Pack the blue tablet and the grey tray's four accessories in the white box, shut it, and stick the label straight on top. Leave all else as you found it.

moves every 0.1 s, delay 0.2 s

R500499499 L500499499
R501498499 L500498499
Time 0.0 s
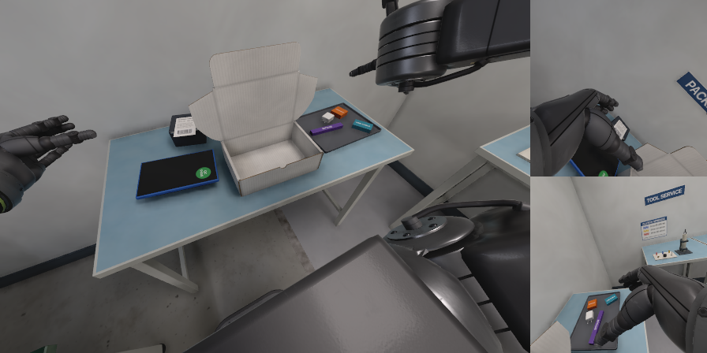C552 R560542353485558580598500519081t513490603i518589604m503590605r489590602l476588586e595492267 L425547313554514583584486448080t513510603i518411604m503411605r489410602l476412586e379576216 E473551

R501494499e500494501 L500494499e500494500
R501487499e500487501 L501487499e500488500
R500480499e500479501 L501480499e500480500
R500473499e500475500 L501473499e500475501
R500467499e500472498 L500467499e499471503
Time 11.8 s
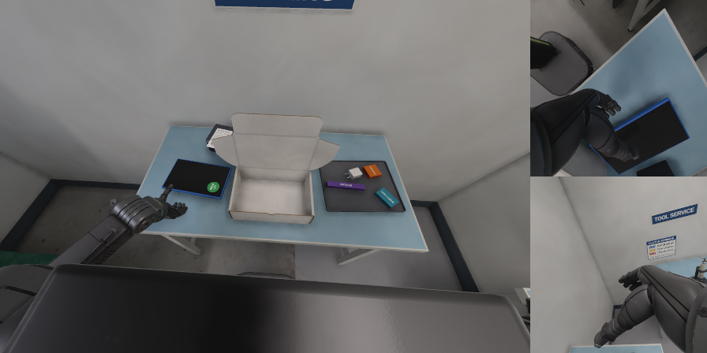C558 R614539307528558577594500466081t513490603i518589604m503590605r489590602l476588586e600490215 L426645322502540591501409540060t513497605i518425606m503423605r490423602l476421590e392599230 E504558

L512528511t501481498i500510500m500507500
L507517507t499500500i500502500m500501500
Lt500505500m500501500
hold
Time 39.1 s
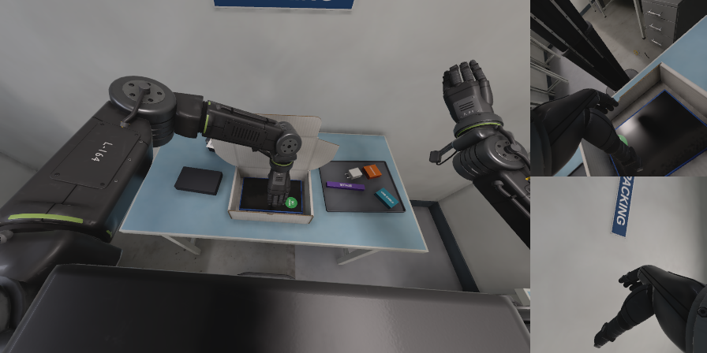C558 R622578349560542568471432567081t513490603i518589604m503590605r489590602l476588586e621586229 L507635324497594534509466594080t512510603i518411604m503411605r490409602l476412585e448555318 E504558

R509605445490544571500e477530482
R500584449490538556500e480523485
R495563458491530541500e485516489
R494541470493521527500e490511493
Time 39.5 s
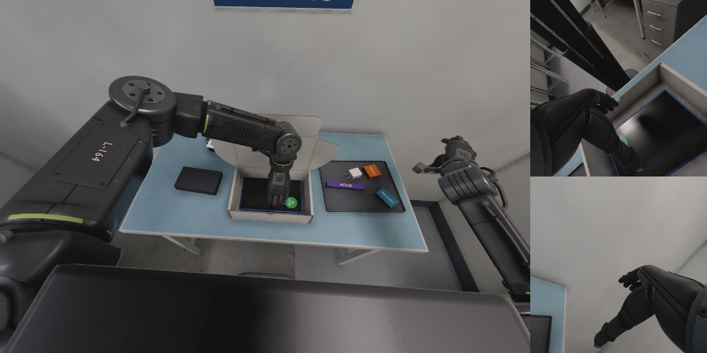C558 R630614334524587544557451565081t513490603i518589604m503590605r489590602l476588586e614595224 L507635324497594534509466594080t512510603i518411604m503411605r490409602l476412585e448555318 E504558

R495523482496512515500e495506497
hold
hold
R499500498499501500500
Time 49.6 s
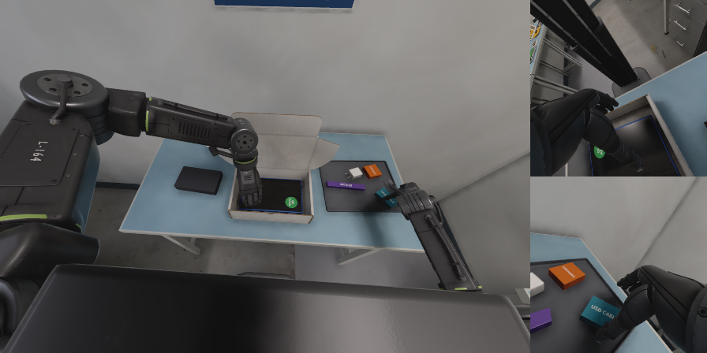C558 R620652327499594533588485546076t513494604i517581607m503584606r490585602l476584588e601609226 L486631322492594532482467593080t512510603i518411604m503411605r490409602l476412585e423550314 E504558

R498523503t500505500m500496500r500495500l500501500 L464494496498486498500
R498522502t500505500i500497500m500496500r500495500l500498501 L454492495497481497500
R498519502t500505500i500497500m500495500r500495500l500496502 L450491496496478496500
R499516502t500505500i500497500r500495500 L452491497495476495500e450498468
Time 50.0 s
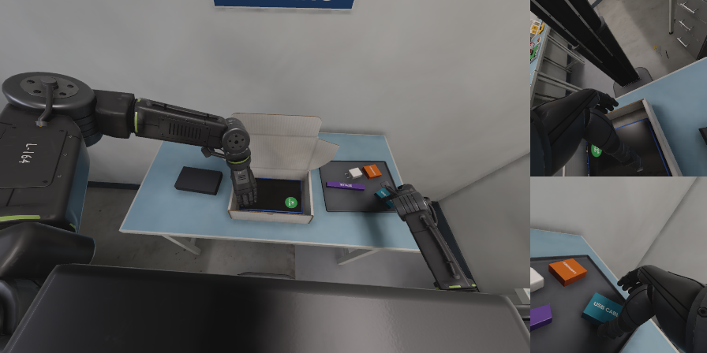C558 R620659328499595533588485546069t513500605i517582606m503580606r490580602l476584588e598611227 L478631321491595530473469591080t512510603i518411604m503411605r490409602l476412585e413550310 E504558

R499512501t500505500i500497500m500495500r500495500l500497501 L456492498494476495500e457498468
Rt500504500i500497500m500495500r500495500l501496502 L460492499493476495500e461499468
Rt500504500m500495500r500495500 L461493499493476495500e465500468
Rt500504500i501497500m500495500r500495500l500493501 L462493499493476495500
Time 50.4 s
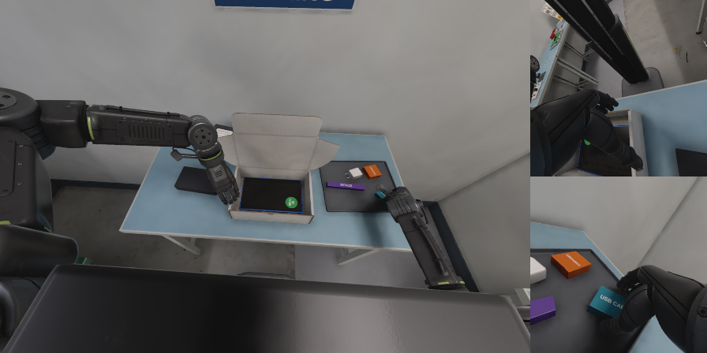C558 R620664329499595533587485546058t513506605i517578606m503574606r490573602l476579590e597613229 L464628321489597522449476582080t512510603i518411604m503411605r490409602l476412585e398549300 E504558

Rt500504500m500495500r500495500l500492501 L463493499493477494500
Rt500504500i500497500m500495500r500495500 L465493499493477494500
Rt500504500i500497500m500495500r500495500l500495500 L470494500493477493500
R500497499t500499500m500494500r500499500l500495500 L476494501493477493500
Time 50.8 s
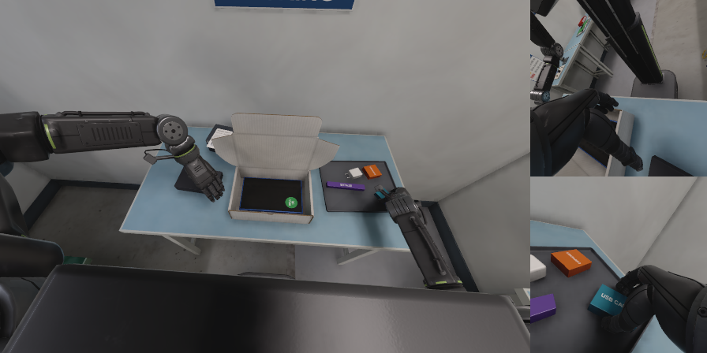C558 R620664329499595533587485546050t513510605i518575606m504569606r490568602l477572592e597613229 L453626320490599513430484570080t512510603i518411604m503411605r490409602l476412585e390550292 E504558

R500487499500499500500i500497500m500499500r500501500l500495500 L483495501493477492500
R496475499500498500500i500497500l500495500 L488495502493477492500
R481468498500494500500i500497500l500495500 L491496501493477492500
R462466496500491500500i500497500l500495500e507494491 L493496502494477491500
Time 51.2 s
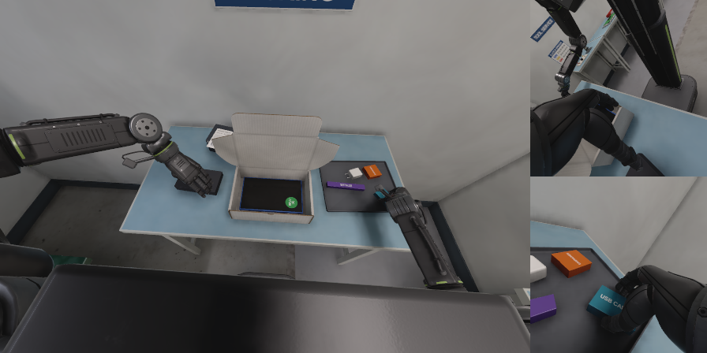C558 R620662329499594533587485546047t513509605i518571606m503565606r490566602l477565592e598612228 L445624321497600502412497548080t512510603i518411604m503411605r490409602l476412585e383551281 E504558

R445470495500488500500i500496500l500495500e503497491 L494496502494477491500
R435474495500486500500i500495500l500495500 L494496502494478491500
R430477495500485500500i500494500l500495500 L495496501494478491500
R428478495500484501500i500494500l500495500 L495496501494478491500
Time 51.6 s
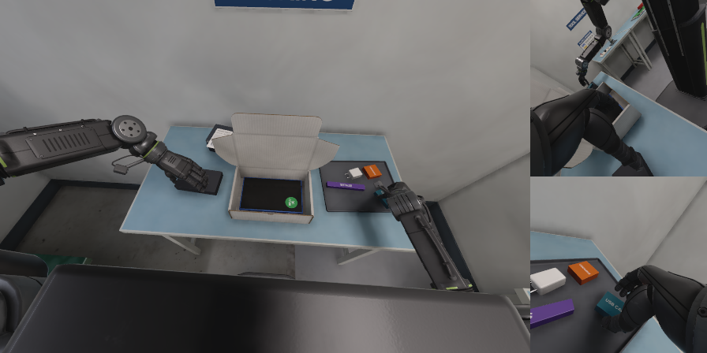C558 R608652329496594533582485554044t513509605i518567606m503565606r490567602l477559592e599611226 L443623321507600495403508525080t512510603i518411604m503411605r490409602l476412585e380553275 E504558

R428479495500484501500i500493500l500495500e491507503 L495496501494477491500
R428479495500484501500i500493500l500495500e489508506 L495496501494477491500
R428479495500484501500i500493500l500495500e487510510 L495497501493477490500
R427480495500484501500i500493500l500495500e483512513 L495497501494478490500
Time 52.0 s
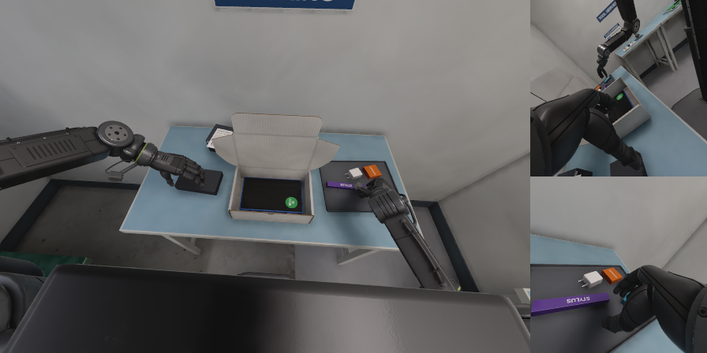C558 R586645328491595531572485567040t513509605i518559606m503565606r490567602l477552592e596613226 L442622322519598492402519500080t512510603i518411604m503411605r490409602l476412585e377553269 E504558

R427482495500484501500i500493500l500495500e480513515 L495497501494478490500
R427484495500484500500i500493500l500495500e476514518 L495496501494477491500
R426488496500484500500i500493500e473515520 L496496502493477491500
R426491497500484500500i500492500e470515521 L496496502492478491500
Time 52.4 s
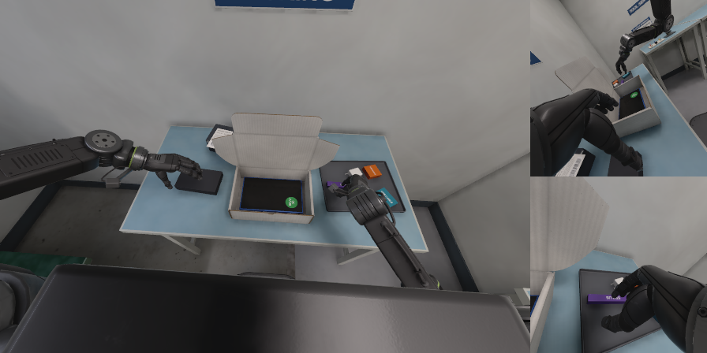C558 R563639327485595529560485579036t513510605i518550606m503565606r490567602l477546592e590617230 L441621323531595491408528474080t512510603i518411604m503411605r490409602l476412585e375554263 E504558

R426496498500484501500t500508499i500496498m500497499r500499500l500507500e460517516 L496496503492479490500
R426499499500484501500t500515498i499494497m500495499l500507500e445519507 L497496504491479490500
R426502499500484501500t500506500i500499500m500495500r500495500l500499500e439517503 L497496506490479490500
R428503499501485501500t500505500i500500501m500496500r500495500e451512510 L497496506490480490500
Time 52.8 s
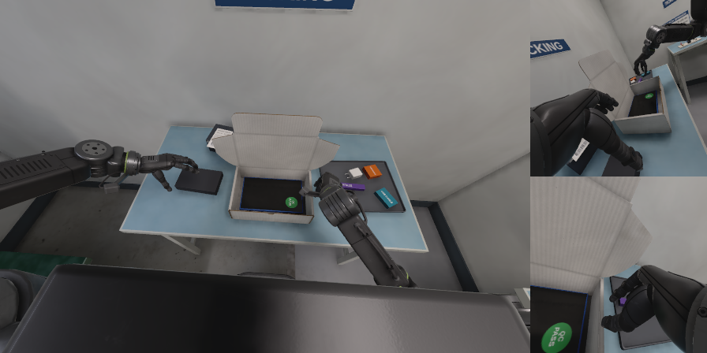C558 R539637326481595526546485588027t513513604i518542605m504564605r490566602l477547592e578622236 L440620324543590492420533450080t512510603i518411604m503411605r490409602l476412585e374554259 E504558

R439504499501488501500t500503501m500496500r500495500e468506513 L498497506491484491500
R454503500501490501500m500495500r500495500 L499497504493488493500
R465502500500492501500t500505500m500495500r500495500 L501497504495490495500
R471502499500493501500t499505500m500495500r500495500 L501497503496492496500e500502497
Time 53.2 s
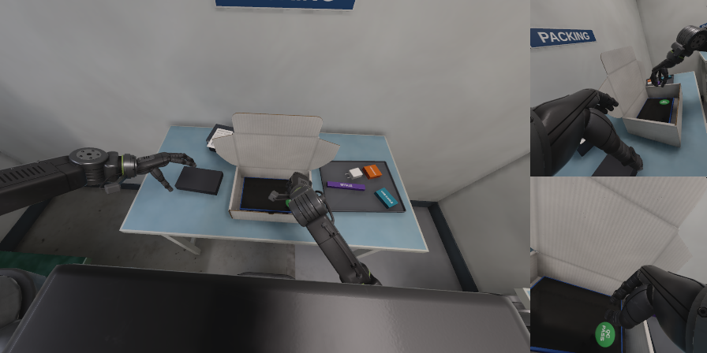C558 R518638326477595523532485594016t513521604i517542605m504558605r490561602l477544592e566625239 L439619326554584492436535432080t512510603i518411604m503411605r490409602l476412585e374554257 E504558

R472502499500494500500t499505500m500495500r500495500 L500498502496492496500e500503495
R471502499500494500500t500505500m500495500r500495500 L499498502496492495500e499506494
R470502499500494500500t500505500m500495500r500495500 L499498502495491495500e500507494
R469503499500494500500t500505500m500495500r500495500e488502507 L499498502495491494500e499510492
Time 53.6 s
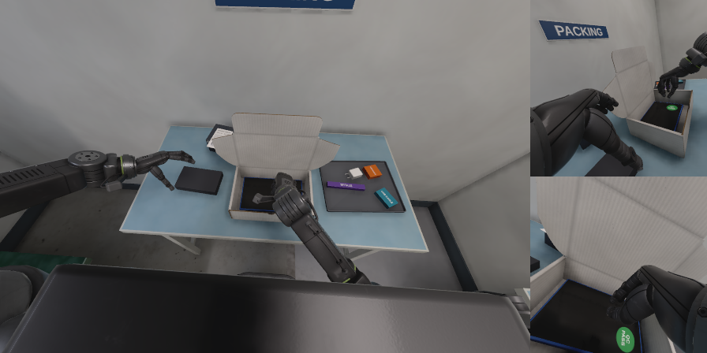C558 R507639326475595521525485596008t512527604i517542605m504552605r490554602l477544592e561626242 L439618327558581493444534424080t512510603i518411604m503411605r490409602l476412585e374555256 E504558

R469503499500493501500t500505500m500495500r500495500e484500510 L500498503495490494500e500510491
R468502500500493501500t500505500m500495500r500494500 L500497503495490494500
R467502500500493501500t500505500m500495500r500494500 L499498502495490494500
R472502499500494500500t501506498i500497499m500499499r500495500 L498498502496491495500
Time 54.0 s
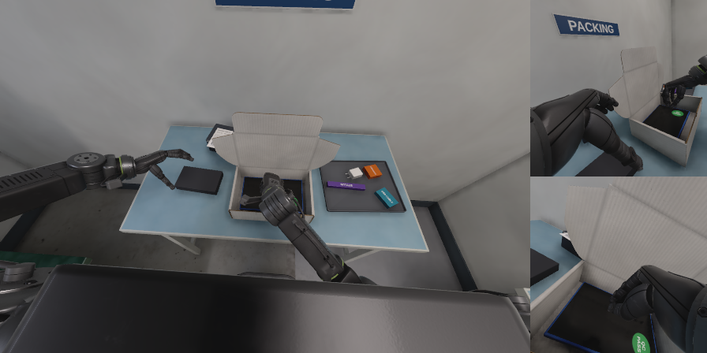C558 R497640326474595519518485597000t513532605i517542605m504546605r490548602l477544592e556625244 L439617328563577494453532418080t512510603i518411604m503411605r490409602l476412585e374557254 E504558

Rt501513495i499493497m500497498
R492500499 L500499500499497499500
Rt501504499i500497499m500499500
hold
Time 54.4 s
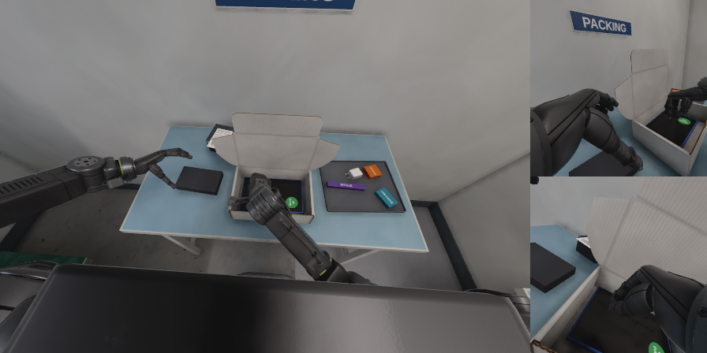C558 R489641327473595518512485598000t512536604i517542606m503543604r490543602l477544592e552625246 L439617329567574496462530413080t512510603i518411604m503411605r490409602l476412585e374558252 E504558

hold
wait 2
Rt501503499
R502500499 L502499498
hold
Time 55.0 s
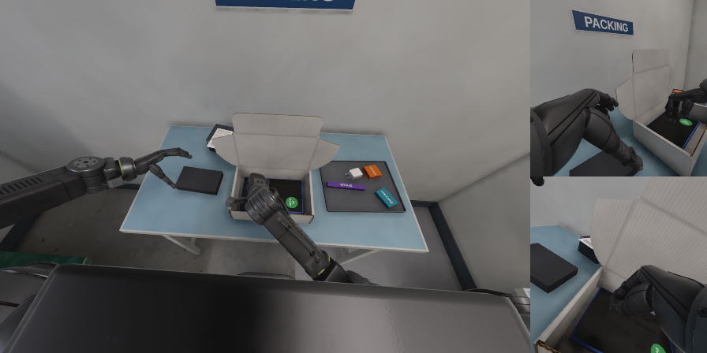C558 R489641327473595518512485598000t512535604i518543606m503543605r490543602l477544592e552625246 L439617330567574497462530412080t512510603i518411604m503411605r490409602l476412585e374558252 E504558

hold
L502499499
hold
hold
hold
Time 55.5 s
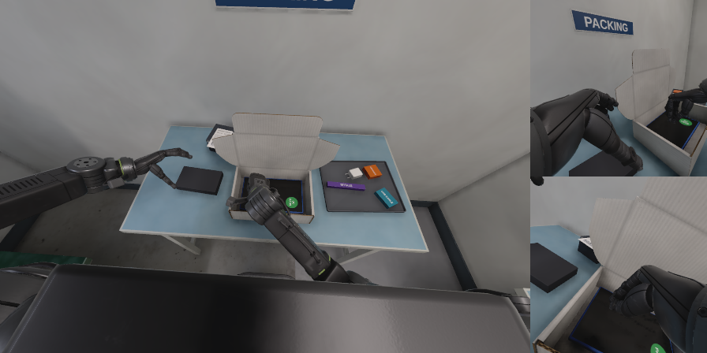C558 R489641327473595518512485598000t512535604i518543606m503543605r490543602l477544592e552625246 L439617329567574497462530412080t512510603i518411604m503411605r490409602l476412585e373558252 E504558

hold
hold
Rt501504499
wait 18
Ri500497499
hold
Rt500503498
hold
hold
Rt501503499
Ri499497499
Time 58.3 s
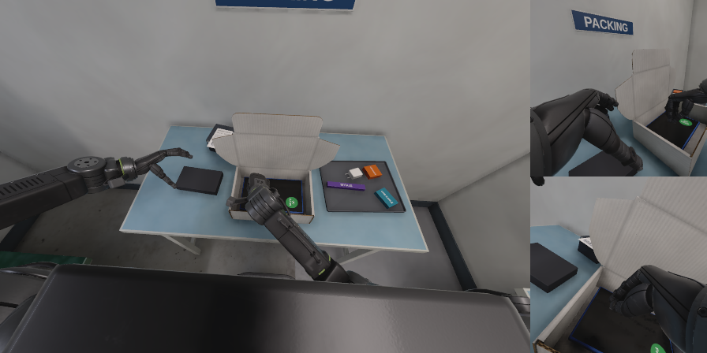C558 R489641327473595518512485598000t512535604i518542606m503543605r490543602l477544592e552625246 L439617330567574497462530412080t512510603i518411604m503411605r490409602l476412585e374558252 E504558

hold
Rt501504499
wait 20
Rt501503499
hold
Ri500498499
hold
hold
hold
hold
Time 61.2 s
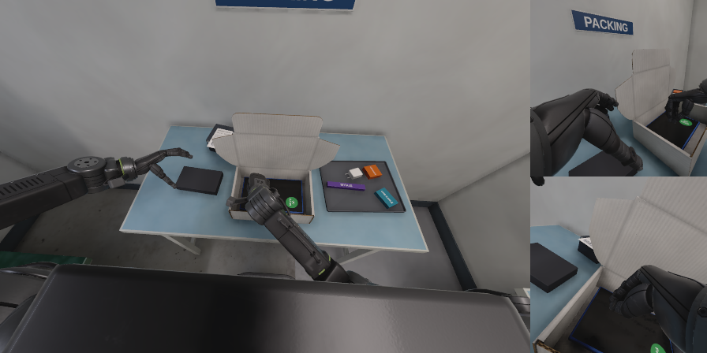C558 R489641327473595518512485598000t512535604i518543606m503543605r490543602l477544592e552625246 L439617330567574497462530412080t512510603i518411604m503411605r490409602l476412585e374558252 E504558

hold
hold
hold
Ri499497499
Rt501504499
hold
hold
hold
hold
hold
hold
hold
hold
hold
hold
hold
Ri500497499
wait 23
Ri499496499
hold
hold
hold
Ri500497499
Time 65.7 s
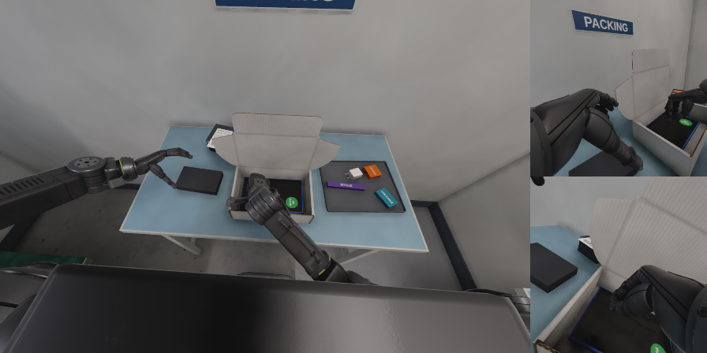C558 R489641327473595518512485598000t512535604i517543606m503543605r490543602l477544592e552625246 L439617330567574497462530412080t512510603i518411604m503411605r490409602l476412585e374558252 E504558

hold
Rt501503499
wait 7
Ri500498499
hold
hold
hold
hold
hold
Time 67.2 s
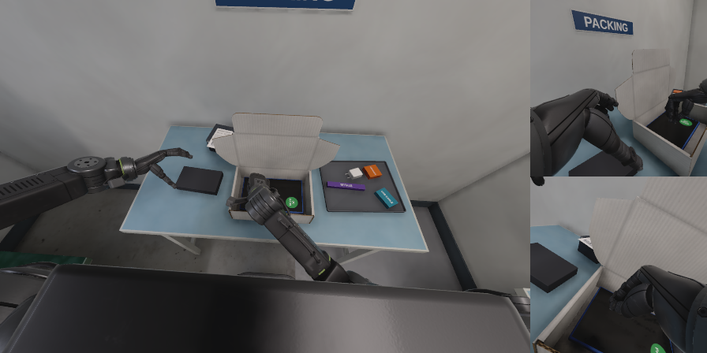C558 R489641327473595518512485598000t512534604i518541605m503542605r490543602l477544592e552625246 L439617330567574497462530412080t512510603i518411604m503411605r490409602l476412585e374558252 E504558

Rt501503498
hold
hold
hold
Ri500501500
Rt501504499
hold
hold
Ri501501500
hold
hold
Rt500503499i500501500
hold
hold
hold
hold
hold
hold
hold
hold
hold
hold
hold
hold
hold
Rt501504499
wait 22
Ri500499500
hold
hold
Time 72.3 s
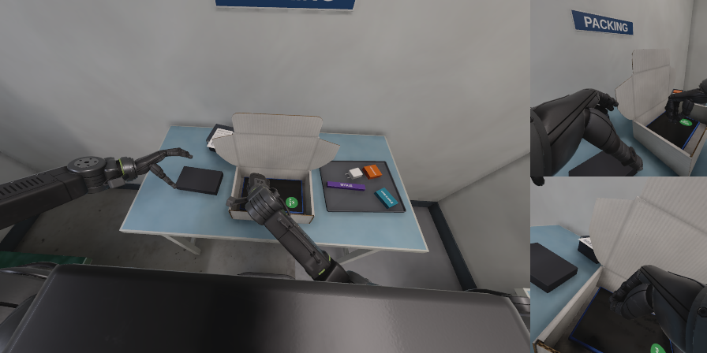C558 R489641327473595518512485598000t512535603i519542606m503542605r490543602l477544592e552625246 L439617330567574497462530412080t512510603i518411604m503411605r490409602l476412585e374558252 E504558

hold
R513499499500503500500t501501500i500501500m500503501r500502500l499502501 L500498500498497498500t500491501i500510501m500505500r500506500l500504502
R527498499500506500500t500487503i500514503m499516503r499516502l497512502 L500498501496493496500t500486501i500515501m500511500r500512500l500508504
R544498499500510500500t500470502i502530502m500531502r499532501l498527501 L500497503493488494500t500485501i500516501m500512500r500513500l500508504
R558498500500512500500t500465500i500534500m500532500r500533499l501532497e529501485 L499496504492485492500t500488500i500512500m500512500r500513500l501507503
R566498500500514500500t501474498i498524497r501522498e533499483 L499496506490482490500t500495500i500506500m500512500r500512500l501509503
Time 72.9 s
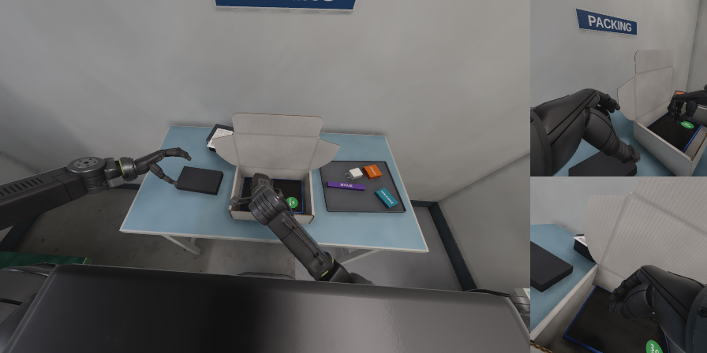C558 R495641327473595519517485597021t512523606i519556608m503557607r489558604l474557594e555626244 L439616330570571498469528409062t513498605i518425605m503420605r490420602l476419589e374559251 E504558

R571498500501516500500t501487498i498515497m500511498r501511498l502511496e535498483 L499496507490481488500t500495500i500504500m500505500r500506500l500510502
R572497500501516500500i499510497l501506498e526498477 L500496509491481486500m500505500r500504500
R573497500501517500500i500507497e518499474 L502496510492482485500t500496500i500502500m500499500
R573497500500517500500i500506498e517497475 L504495512493483484500t500491499i500505500m500502500
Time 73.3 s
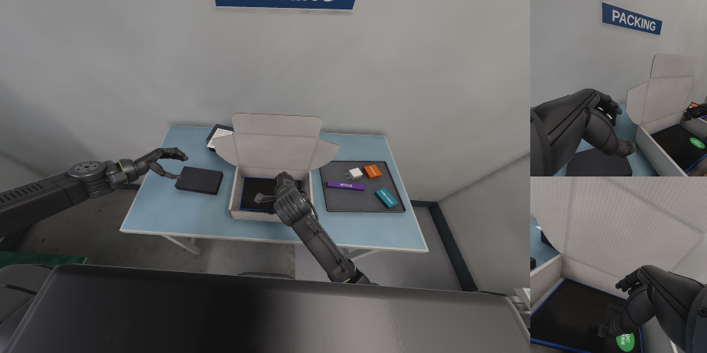C558 R516640327476594523532485593067t513498604i517577607m503580606r490580602l477578591e565625238 L439615333578563505490520403047t513491605i518432605m503430605r490430602l477430592e373562248 E504558

R574498500500517499500i500504498e520496479 L505495513494483482500t500499500i500501500m500501500
R574499500500517499500i500504498e524494483 L507495514495484481500i500499500m500502500
R574500500500517499500i500504498 L508496515496484481500i500497500
R574502500500517500500i500504498 L508495515496484481500m500501500
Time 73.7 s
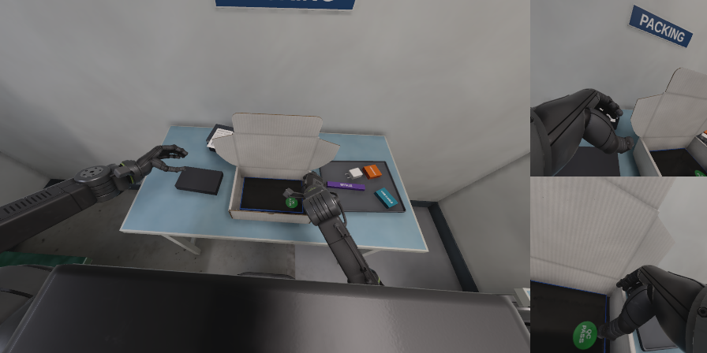C558 R536640327480594526547485587069t513498604i517579607m503580605r490581602l477581589e570625232 L440614337585550515509513401040t513486604i518435605m503431605r490431602l476430592e375567246 E504558

R574503500500517500500i500504498 L508495514496484482500
R573504500500517500500 L507496512497487484500
R573506500500517499500i501504498e521492491 L506497509498490488500
R573507500500517499500i501504498e521491493 L504498505498493492500
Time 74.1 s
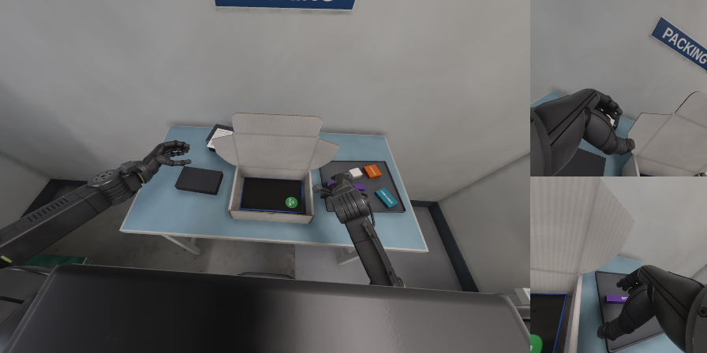C558 R559640328485594529562486577070t513498604i517579607m503580605r490581602l477582589e577622228 L442612342590533528528505404043t512488605i518432605m503432605r490431602l476430592e378578244 E504558

R573508500500517499500i500503498e519492495 L502498502499496496500
R573508500500516499500i500503498e517493497
R573508500500516499500i500503498e515494500
R573508500500517500500i500504498e514494503
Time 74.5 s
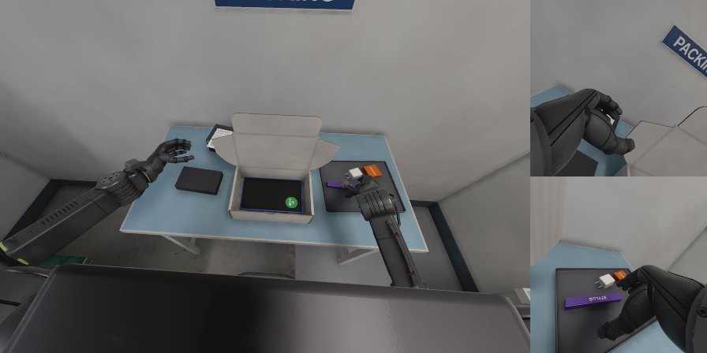C558 R585643328491594532576486564069t513498604i517579607m503580605r490581602l477582589e585619225 L443611345590526534535500406043t512488605i518432605m503432605r490431602l476430592e380584243 E504558

R572509500500517500500i500504498e512494506
R570511500501517500500i500504498e511495509
R564513500501516499500
R546519500500514499500
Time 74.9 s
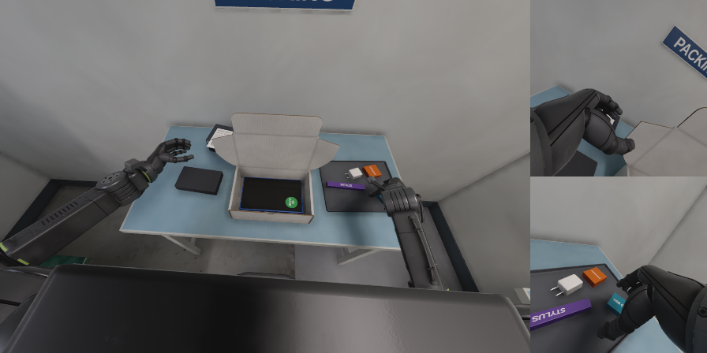C558 R608646328497594533586486549070t513498604i517579607m503580605r490581602l477582589e589617226 L443611345590526534535500406043t512488605i518432605m503432605r490431602l476430592e380584243 E504558

R527523499500511499500
R511520499
R504512499500504500500 L500500499
hold
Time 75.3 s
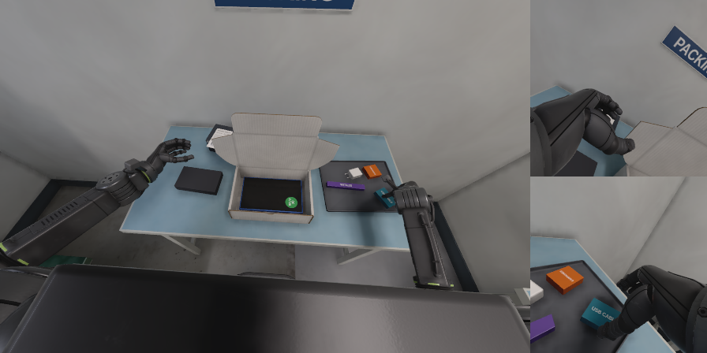C558 R619652328501594533591486538070t513498604i517579607m503580605r490581602l477582589e589617229 L443611345590526534535500406043t512488605i518432605m503432605r490431602l476430592e380584243 E504558

hold
hold
hold
R501508501499499502500t500504500i500503498m500497500r500497500l500498501
R501516502498499503500i500498498
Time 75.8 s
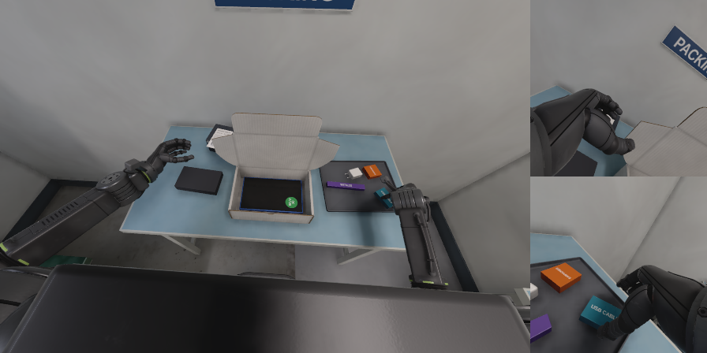C558 R620654328502594533592486536070t513498604i517579607m503580605r490581602l477582589e588618229 L443611345590526534535500406043t512488605i518432605m503432605r490431602l476430592e380584243 E504558

R501522503498498504500t500507501i500505499m500499500l500498501
R501524503t500501500i501506498m500499500
R500521503i501501499
R500515502i500497500l500499500
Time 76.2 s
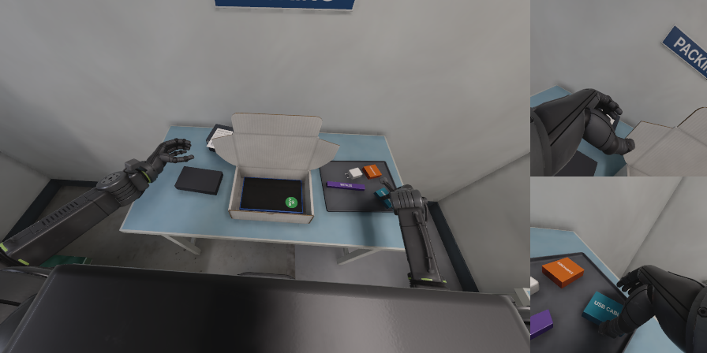C558 R620660329498595531592489538065t513503605i517584606m503578605r490578602l477579590e588618231 L443611345590526534535500406043t512488605i518432605m503432605r490431602l476430592e380584243 E504558

R499508501i500496499
Rt500508501i500505499m500498500
Rt500500501i500507498m500499500
Rt500499500i500501499
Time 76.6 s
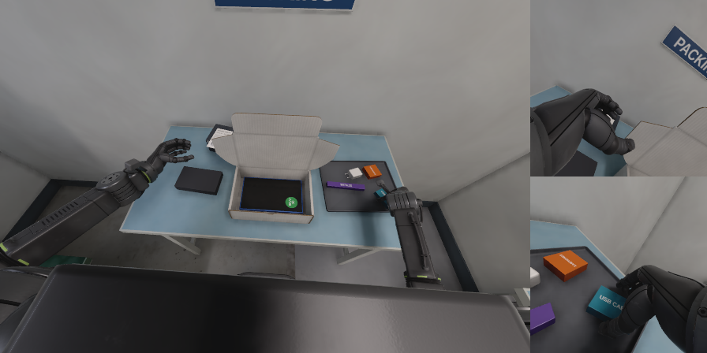C558 R620663330497595531592490538063t513503604i518579607m503577605r490578602l477578590e587619232 L443611345590526534535500406043t512488605i518432605m503432605r490431602l476430592e380584243 E504558

R501500499i500498499m500501500
Rt500497499i500496499
Rt500505500i500505499m500497500r500498500l500499501
R500503499t500504500i500504498m500495500r500495500l500490502
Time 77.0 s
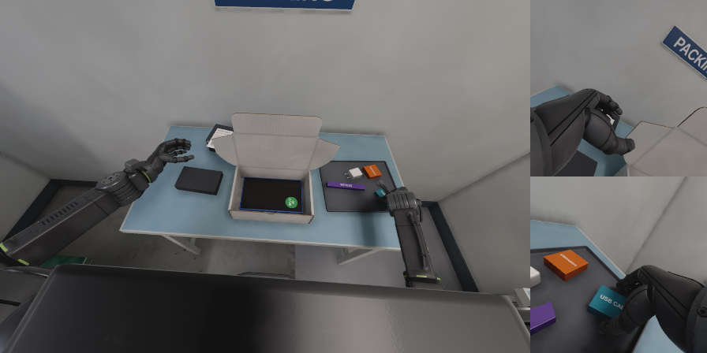C558 R620664330498595531592490538063t513502605i517579607m503577605r490578602l477578590e587619232 L443611345590526534535500406043t512488605i518432605m503432605r490431602l476430592e380584243 E504558

R500506499t500505500i500500499m500495500r500495500l500491501
R500506499t500504500i500498499m500495500r500495500
Rt500504500i500497500m500495500r500495500l500496500
Rt500504500i500496500m500495500r500495500l500494500
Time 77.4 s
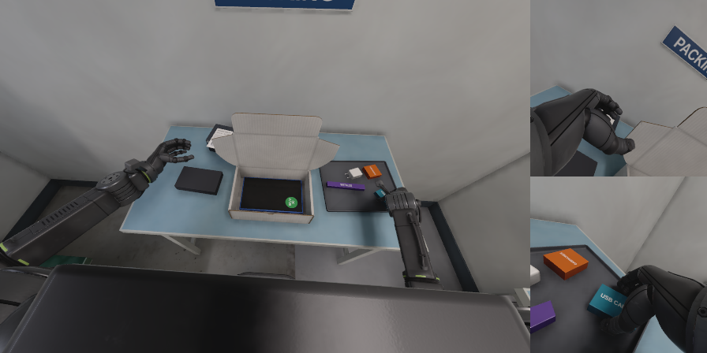C558 R620665330498595531592490538056t513507605i517580606m503572605r490573602l477569592e586619233 L443611345590526534535500406043t512488605i518432605m503432605r490431602l476430592e380584243 E504558

Rt500504500i500496500m500495500r500495500l500494500
Rt500504500i500497500m500495500r500495500l500495500
R500498499t500504500i500496500m500495500r500495500l500494500
R500488499500499500500t499499500i500496500m500495500r500495500l500499500
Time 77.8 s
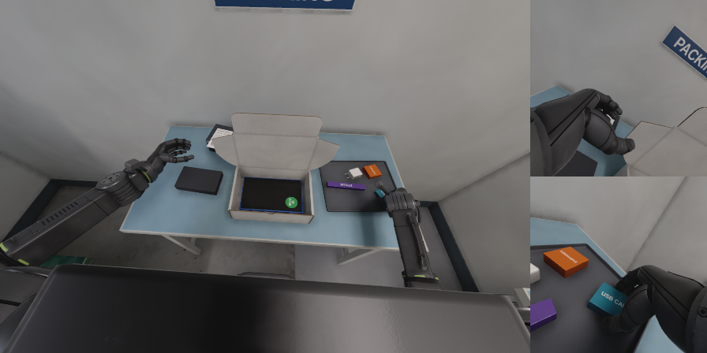C558 R620665330498595531592490538048t513510605i517576606m503566605r490567602l477564592e586619233 L443611345590526534535500406043t512488605i518432605m503432605r490431602l476430592e380584243 E504558

R497476499500498500500m500500499r500495500
R482468497500494500500i500496500m500501500r500495500e509495490
R464466495500490500500i500496500r500495500
R447469494500486500500i500496500r500501500
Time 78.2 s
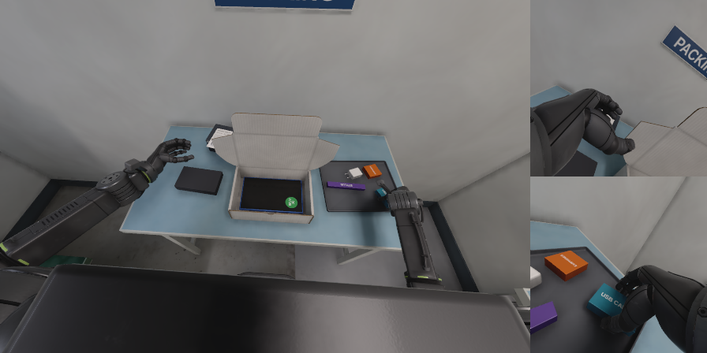C558 R619660330497595531591490540047t513508605i517571606m503564605r490561602l476562592e587618231 L443611345590526534535500406043t512488605i518432605m503432605r490431602l476430592e380584243 E504558

R437473492500484501500i500496500r500502500
R432476492500483501500i500495500
R430478492500483501500i500495500e493502489
R429479492500483501500i500495500
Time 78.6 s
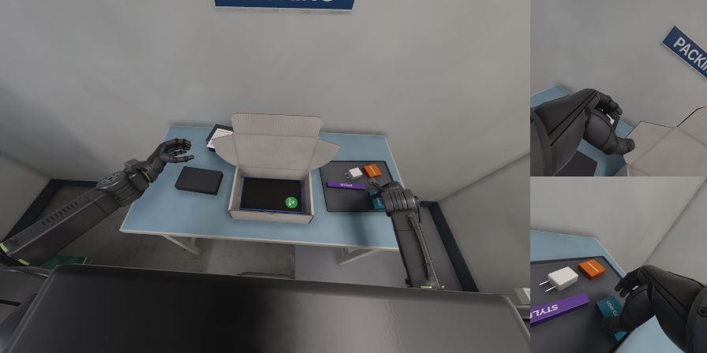C558 R601651328492595530584490554044t512509605i517566606m503565606r490562602l477562592e586619226 L443611345590526534535500406043t512488605i518432605m503432605r490431602l476430592e380584243 E504558

R429479492500482501500i500494500
R429479492500482501500i500494500
R429479492500482500500i500494500
R428481492500483500500i500494500e486507506
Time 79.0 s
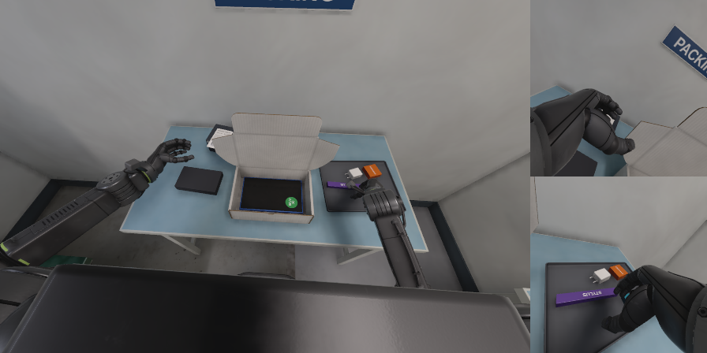C558 R579644326487595528572490568041t512509605i517559606m503565606r490562602l477562592e583620224 L443611345590526534535500406043t512488605i518432605m503432605r490431602l476430592e380584243 E504558

R428484493500482501500i500494500
R427488494500482501500i500494500
R427491495500482501500i500494500
R426495496501482501500i500494500
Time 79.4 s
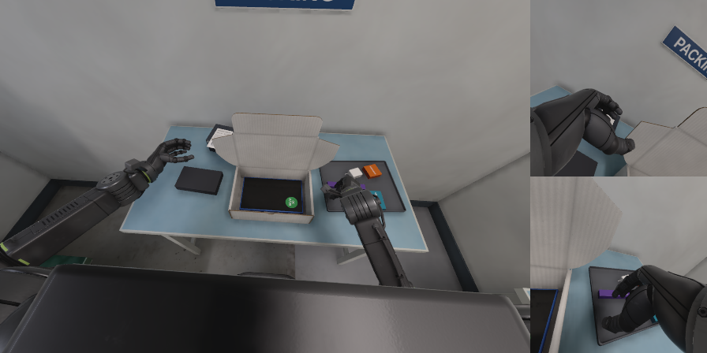C558 R556639324482595525558490581037t512509605i517552606m503565606r490562602l477562592e578622227 L443611345590526534535500406043t512488605i518432605m503432605r490431602l476430592e380584243 E504558

R426499496501482501500i500493500
R426502497501482501500i500493500
R426504498500483501500t501509499i500496498m500497499r500499500l500499500
R426505498500483500500t500504500i500497499m500497500r500498500l500497500
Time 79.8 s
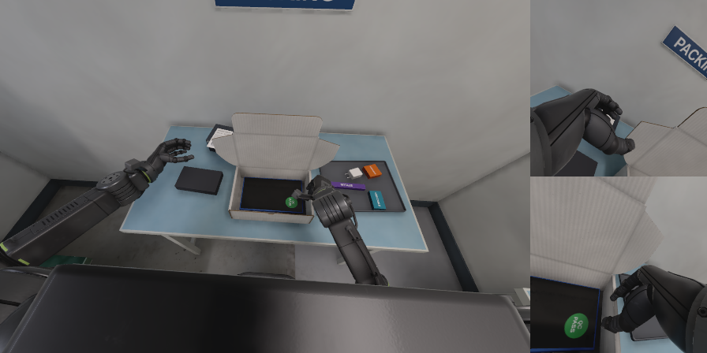C558 R532638323478595521542490590033t512509605i517545606m503565606r490562602l477562592e570625231 L443611345590526534535500406043t512488605i518432605m503432605r490431602l476430592e380584243 E504558

R427506498500483500500t500507500m500495500r500495500l500495500
R428506498500483501500t500506500m500495500r500495500l500495500
R431505498500483501500t500506500m500495500r500495500l500495500
R441504499500486501500t500506500m500495500r500495500l500495500
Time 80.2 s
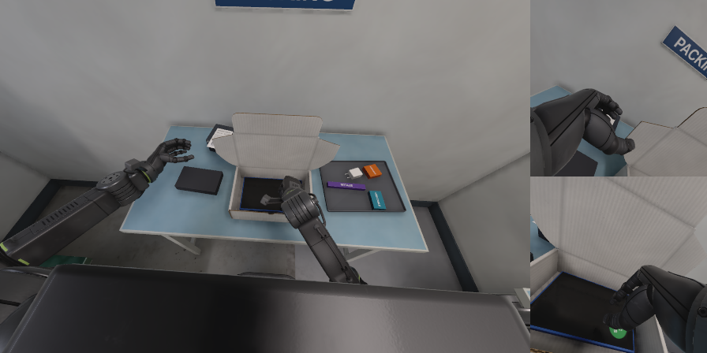C558 R509640323474595517525490596021t513516604i517539604m503560605r490557602l476558592e559626236 L443611345590526534535500406043t512488605i518432605m503432605r490431602l476430592e380584243 E504558

R454503499500489501500t500505500m500495500r500495500l501495500
R471502499t500505500m500495500r500495500l501495500
R485501499500496501500t500506500m500495500r500495500l500495500
Rt500505500m500495500r500495500l500495500
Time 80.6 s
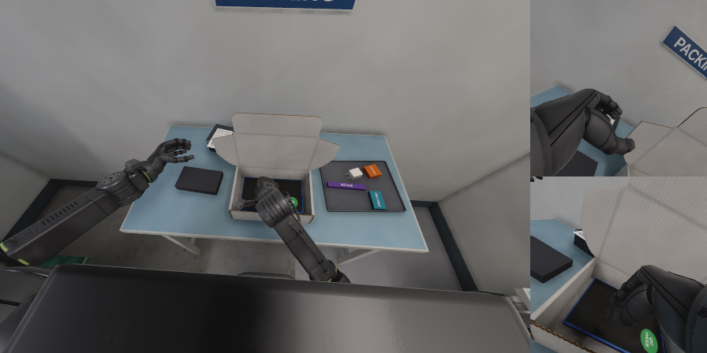C558 R493642323472595513512490599011t513523604i517539605m503554605r490552602l477552592e552626240 L443611345590526534535500406043t512488605i518432605m503432605r490431602l476430592e381584243 E504558

Rt500505500m500494500r500495500l500495500
Rt500505500m500494500r500494500l500495500
Rt500505500m500494500
R503499499501499499500t500501500i501507501m500502500r500505500l500504500
